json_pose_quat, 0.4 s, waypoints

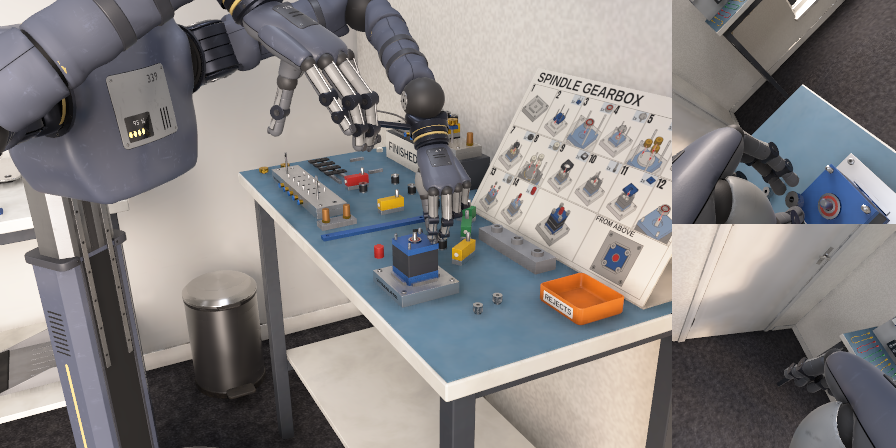R 559 -183 383, 0 0 -100, 100 0 0, 96, tips 15 -12 123, 21 106 124, 4 106 125, -13 107 122, -28 104 102. L 532 199 114, -1 0 -100, -65 76 1, 17, tips 15 -31 124, 24 -63 126, 7 -63 126, -10 -41 66, -21 -39 59. Base. Camera 939 -806 575, -47 80 -38, 87 49 -5
{"right": {"position": [0.559, -0.183, 0.383], "rotation": [0.001, -0.707, -0.707, 0.000], "gripper": 0.096, "thumb": [0.015, -0.012, 0.123], "index": [0.021, 0.106, 0.124], "middle": [0.004, 0.106, 0.125], "ring": [-0.013, 0.107, 0.122], "little": [-0.028, 0.104, 0.102]}, "left": {"position": [0.532, 0.199, 0.114], "rotation": [0.004, 0.349, -0.937, -0.003], "gripper": 0.017, "thumb": [0.015, -0.031, 0.124], "index": [0.024, -0.063, 0.126], "middle": [0.007, -0.063, 0.126], "ring": [-0.010, -0.041, 0.066], "little": [-0.021, -0.039, 0.059]}, "base": [0.000, 0.000, 0.000]}

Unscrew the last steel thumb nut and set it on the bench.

{"left": {"position": [0.532, 0.200, 0.113], "rotation": [0.002, 0.114, -0.993, -0.004], "thumb": [0.014, -0.031, 0.124], "ring": [-0.010, -0.041, 0.065]}}
